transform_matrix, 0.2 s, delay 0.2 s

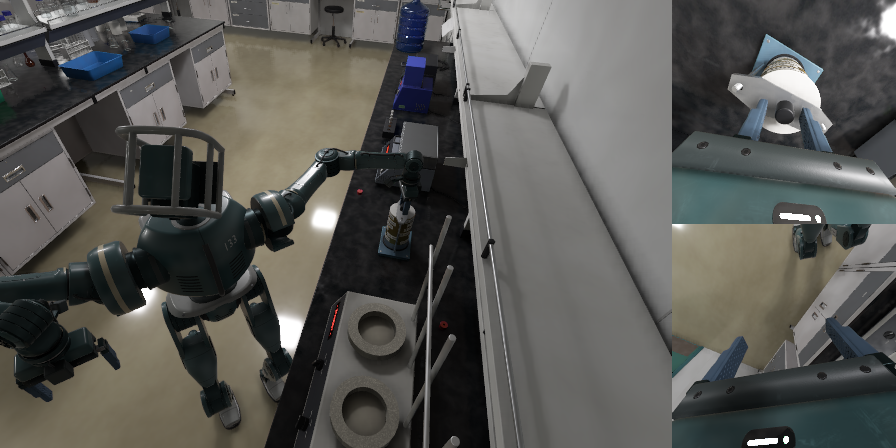R 274 -314 343, 0 0 -100, 0 100 0, 110. L 83 734 205, 1 0 -100, -87 50 -1, 46. Base. Camera 784 -65 1070, -60 41 -69, 54 84 4
right matrix: -1.000 0.001 0.000 0.274 0.001 1.000 0.001 -0.314 0.000 0.001 -1.000 0.343; gripper: 0.110
left matrix: -0.497 -0.867 0.008 0.083 -0.867 0.498 0.003 0.734 -0.007 -0.005 -1.000 0.205; gripper: 0.046
base: 0.000 0.000 0.000

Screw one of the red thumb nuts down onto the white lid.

right matrix: -1.000 0.001 0.000 0.274 0.001 1.000 0.000 -0.314 0.000 0.000 -1.000 0.343
left matrix: -0.451 -0.893 0.010 0.111 -0.893 0.451 0.004 0.725 -0.008 -0.007 -1.000 0.242
